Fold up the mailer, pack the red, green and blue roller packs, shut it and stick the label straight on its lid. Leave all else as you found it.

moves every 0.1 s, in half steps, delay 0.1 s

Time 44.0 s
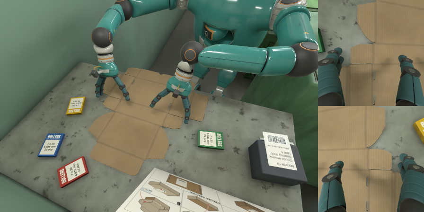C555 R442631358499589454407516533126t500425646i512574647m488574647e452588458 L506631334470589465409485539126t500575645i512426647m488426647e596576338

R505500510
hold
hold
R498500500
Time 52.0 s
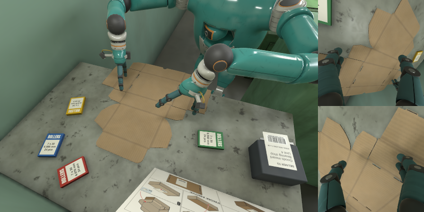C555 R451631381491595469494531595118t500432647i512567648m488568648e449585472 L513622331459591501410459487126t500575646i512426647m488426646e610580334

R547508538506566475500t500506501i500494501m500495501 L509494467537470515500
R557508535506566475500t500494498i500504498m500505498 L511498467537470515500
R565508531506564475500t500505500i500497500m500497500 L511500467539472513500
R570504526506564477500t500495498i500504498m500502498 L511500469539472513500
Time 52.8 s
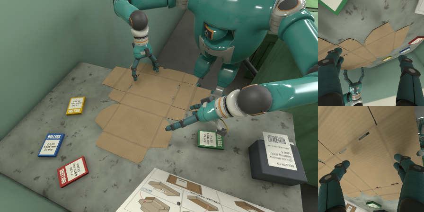C555 R479633393502598481583509556101t500443647i512559648m488561648e449585473 L518621319436572526436468430126t500575646i512426647m488426646e622589333

R574510492504558480500t500493498i500504498m500502498e507510463 L516510477537472513500
R547526492503536488500t500495499i500502499m500501499 L515510483533476511500
R518536497 L511506487527480510500
R502526500500502500500 L503504494514488505500
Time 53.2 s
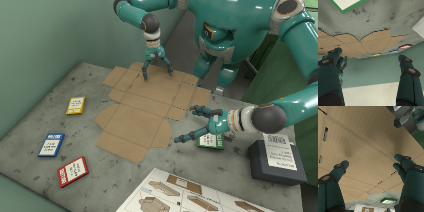C555 R492636392507598482597498525108t500437646i512562647m488562647e450588466 L521622314424558529454484413126t500575646i512426647m488426646e629596334

R500508500 L500500498
hold
hold
hold
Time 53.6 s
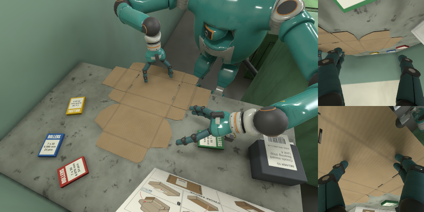C555 R492638392507598481597498525109t500436646i512563647m488563647e451590466 L521622314422556528458487410126t500575646i512426647m488426646e630597334

R498508498498500504500
R498514494497500508500
R500512496495500514500
R500508500492502523500
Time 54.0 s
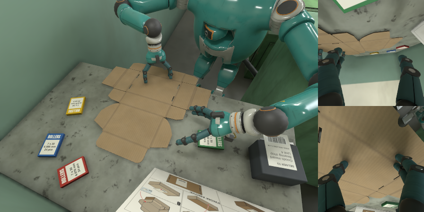C555 R492640391503598480597502525110t500436646i512564646m488563647e451590465 L521622314422556528458487410126t500575646i512426647m488426646e630597334

R502506502492504527500
R504504502492506525500
R504504502494506523500
R502506504496508520500
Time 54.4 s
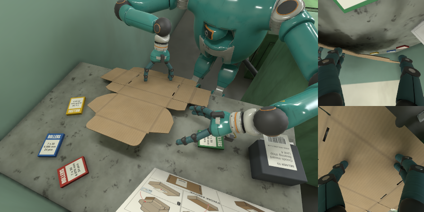C555 R492640391485596475595520522110t500436646i512563647m488563646e452590462 L521622314422556528458486410126t500575646i512426647m488426646e630597334

R502506504498508518500
R502506504497508516500
R500508502499506514500m500499501
R500508502501506510500 L496500502500500502500
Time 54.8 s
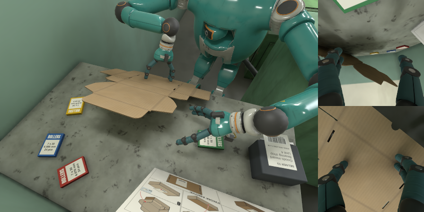C555 R493640392473592473593532516111t500436646i512563647m488564646e453591457 L521622314422556528458486410126t500575646i512426647m488426646e630597334

R498508500501504508500 L475500512503502510500
Rt500501500m500498501 L450502524506502520500
R496506498500500502500m500497501 L431500534506502526500
L423498539506502528500
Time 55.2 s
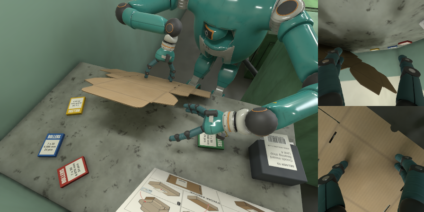C555 R493640393470592474593535514111t500436646i512563647m488565646e454591455 L514622318418548530458485411126t500575646i512426647m488426646e628601335

R498506498m500496501 L423494539506504524500
L429492536503506518500
Rm500495501 L438492531501504512500
Rt500501500 L452494524501504508500
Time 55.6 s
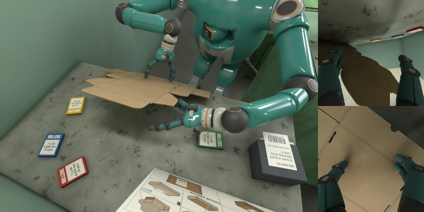C555 R493640393470592473593535515111t500435645i512563647m488565646e454591455 L498620326412533535457481412126t500575646i512426647m488426646e617608337

R496506496502498500500 L467498511498504504500
R496506494501496494500 L478502500496502502500
R494508495499494488500m500495502 L481508494
R492510495492490481500m500495502 L483516491500500496500
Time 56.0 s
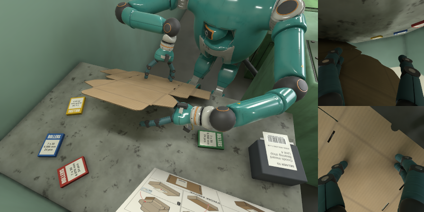C555 R493640392474593473594531517112t500435645i512563647m488564646e453591457 L491620328412531536456478413126t500575646i512426647m488426646e609609339

R492512495479486470500 L483524491503500492500
R492512497469484460500t500503501m500495501e478496620 L483528491505500490500
R492512499466486457500m500499500e486492626 L482526496507496485500m500499500
R492514497472488456500t500505502m500502499e497492607 L482526500509494483500
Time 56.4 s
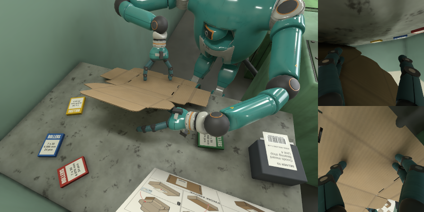C555 R492640392496589455596515521111t500433644i512563647m488559648e449591474 L488626326414535537455483413126t500575646i512426647m488427647e603609340

R494518495480492457500t500507502m500504499e501494582 L480526500508492481500
R496518494487496459500t500508503 L480530500508492481500m500498499
R498518494491496463500t500509503 L484524497509492483500m500497499
R498516496493496468500t500509503 L488516499507494485500
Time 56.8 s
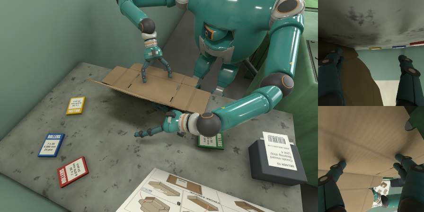C555 R491640391517579441597497523113t500433644i512563647m488562647e449588492 L484632325417543536457493410126t500575646i512426647m488428647e598607341

R500516498496498478500t500509503 L494510500m500496499
Rt500510503 L498504500502498496500m500497499
hold
Lm500497498
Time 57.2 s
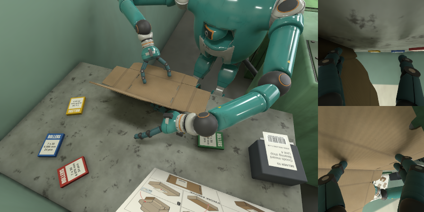C555 R490639391522574437597491524111t500434645i512563647m488563647e450587497 L484634325419547535459497409126t500575646i512426647m488427647e595605342

Rt500509502
R506524498
Rt500509502 Lm500496498
R508526497t500509502
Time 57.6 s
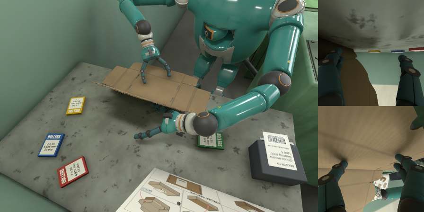C555 R490639391522574436597492524110t500436646i512563647m488563647e450587497 L484634325419547535459497409126t500575646i512426647m488427647e595605342

R508528497507496487500
hold
Lm500496498
hold
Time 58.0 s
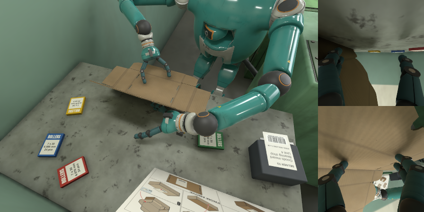C555 R490639391522574436597492524110t500436645i512563647m488563647e450587497 L484634326419547535459497409126t500575646i512426647m488427647e595605342

hold
L497494508503496492500
L496486518507492483500
L497480530506486475500
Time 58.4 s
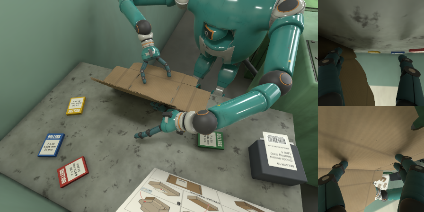C555 R490639391521574436597492524110t500436645i512563647m488563647e450587497 L483633327420550534461500408126t500575646i512426647m488426647e596605342

L501480540503480466500
L506480546495478458500
R508528499 L506484550486478455500m500495498
L500488552478480454500
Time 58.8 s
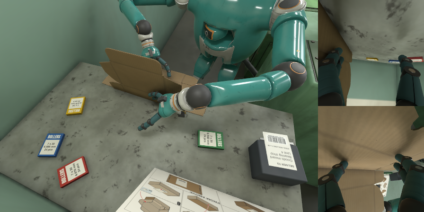C555 R490639391521574436597492524110t500436645i512563647m488563647e450587497 L484629335431569523475507403126t500575646i512427647m488425646e597593339

L495492555472484454500m500497499e440406527
R508528497 L487496555472490456500i500495498e423422543
L480502552475494462500i500493497m500499500e416448551
L479514542480496472500i500491497
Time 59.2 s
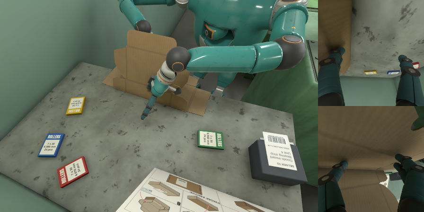C555 R490639391522574436597492524110t500436645i512563647m488563647e450587497 L483627346455590501485494401126t500575646i512432649m488423645e586574343

L483518532486496481500i500490496m500503501
L489520517493498489500i500489496
L497522506i500490496m500503501
Li500489496
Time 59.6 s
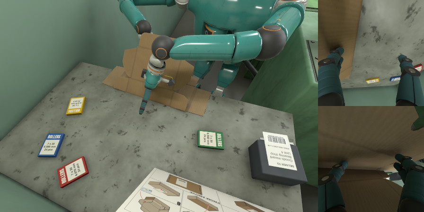C555 R490639391521574436597493524110t500436645i512563647m488563647e450587497 L481629351467594492486487402126t500575646i512429648m488425646e575571351

R508530497
Li500489495
Li500488495
hold
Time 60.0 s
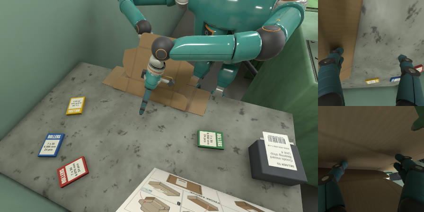C555 R490639391521574436597493524110t500436645i512563647m488563647e450587497 L481630351467594493486488402126t500575646i512429648m488426646e575571351

Li500487494
L498516504i500487494
Rt500509502
Li500486493
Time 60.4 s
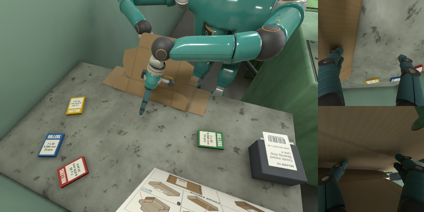C555 R490639391521574436597493524110t500436645i512563647m488563647e450587497 L481630350467594493486488402126t500575646i512428648m488426646e575571351

hold
Li500485493
hold
hold
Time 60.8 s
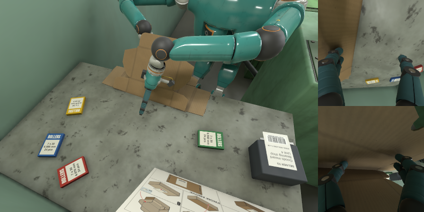C555 R490639391521574436597493524110t500436645i512563647m488563647e450587497 L481630350467594493486488402126t500575646i512428647m488426646e575571351

L503502492502502506500i500485493
L512492477509502513500i500484493
L524492454516502523500
L535500437523502532500i500493497
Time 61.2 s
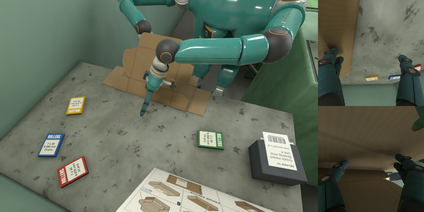C555 R490639391521574436597493524110t500436645i512563647m488563647e450587497 L483628348460592498486491401126t500575646i512417642m488426646e579572348

L544510432525500538500i500499500
L549516436525500540500i500503502
L551520442521502536500i500506503
Rt500509503 L553520443518502529500i500506503
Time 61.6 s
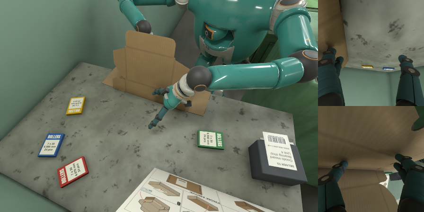C555 R490639391521574436597493524110t500436645i512563647m488563647e450587497 L492630335437576513487505401126t500575645i512416643m488426646e600582337

L554518447512502521500i500506502
L554516451507502515500i500505502
L556512455501502510500i500504501
L559508457496500504500i500503501
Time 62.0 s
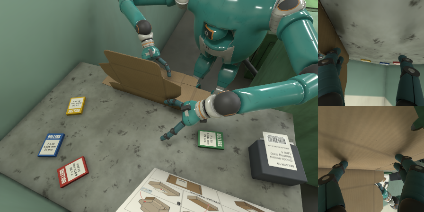C555 R490639391521574436597493524110t500436646i512563647m488563647e450587497 L504632324427565519484511402126t500575646i512424646m488426646e617592334

L559504459492502499500
L557502463490502495500
Rt500510502 L550502470490502495500
L540500475490502495500
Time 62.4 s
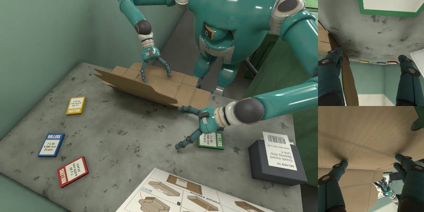C555 R490639391521574436597493524110t500436646i512563647m488563647e450587497 L517633316427567515483504402126t500575646i512426647m488426646e628592333

L523502484
hold
L498504498
hold
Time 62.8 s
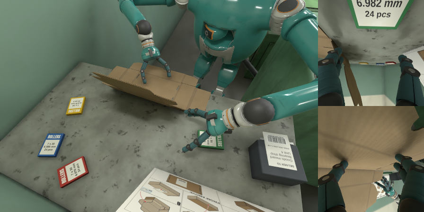C555 R490639391521574436597493524110t500436646i512563647m488563647e450587497 L522632314428569513482500402126t500575646i512426647m488426646e633590334

hold
Rt500509502
L498504496
L496506494
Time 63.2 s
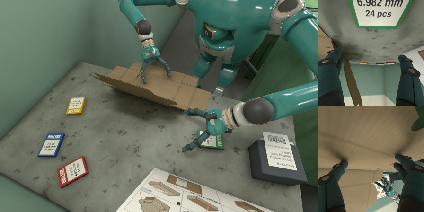C555 R490639391521574436597493524110t500436646i512563647m488563647e450587497 L522632314428569513482501402126t500575646i512426647m488426646e633590334

Rt500508502
hold
hold
L502512504493506485500
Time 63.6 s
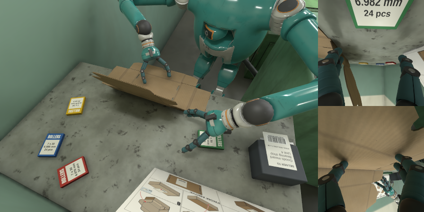C555 R490639391521574436597493524110t500436646i512563647m488563647e450587497 L521633314428569513482501402126t500575646i512426647m488426646e632590334

L505522510484510471500
L505526512483510469500
L507532513488508475500
L507528515493504485500
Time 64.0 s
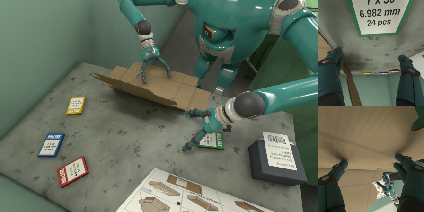C555 R490639391521574436597493524110t500436646i512563647m488563647e450587497 L523637316443581510476495403126t500575646i512426647m488426646e628587333

L507518517
L509508517500498500500
L513508517500496500500
L515508515500494498500
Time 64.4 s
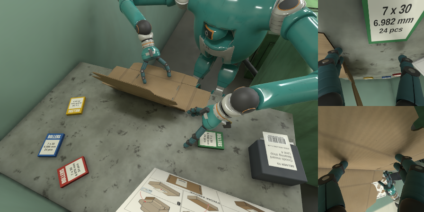C555 R490639391521574436597493524110t500436646i512563647m488563647e450587497 L525640320446584508475494403126t500575646i512426647m488426646e629586333

Rt500508502 L515508513500494498500i500499500
L513510511500496500500
L513512509500498500500i500492497
L509512507500500498500i500489496
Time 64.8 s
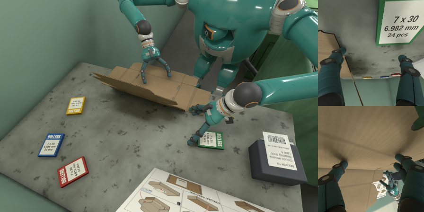C555 R490639391521574436597493524110t500436646i512563647m488563647e450587497 L528639323445583506480494402126t500575646i512434649m488426646e632585333

L504510504i500487495e502492500
L506498501i500486495
Rt500507502 L510482501i500485494
L510470499i500486494
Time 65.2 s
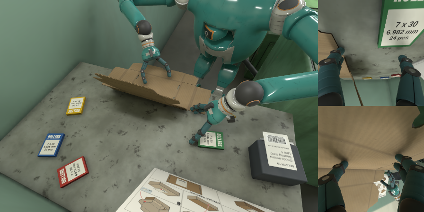C555 R490639391522574436597493524109t500437646i512563647m488563647e450587497 L530638324446584506480494402126t500575646i512428648m488426646e634583333

L508470497i500498499
L504482496i500505502
hold
Rt500506502 Li500505502
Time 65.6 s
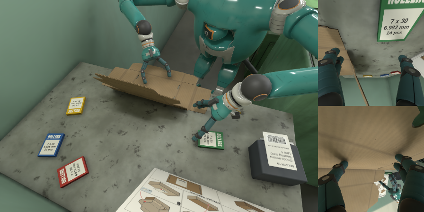C555 R490639391522574436597493525109t500436646i512563647m488563647e450587497 L532633324446584506480494402126t500575645i512423645m488426646e636580334

L498502498
hold
hold
hold
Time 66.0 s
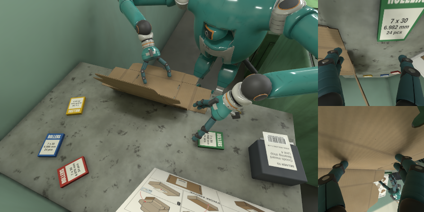C555 R490639391522574436597493525110t500436646i512563647m488563647e450587497 L532633324446584506480494402126t500575645i512426646m488426646e636580334

R504518498t500505502 L521484514
R502508496507496487500 L539466537500504502500
R498492494505496492500t500505501 L532456566496518498500
R491478491502494496500t500503500 L507458590489532493500
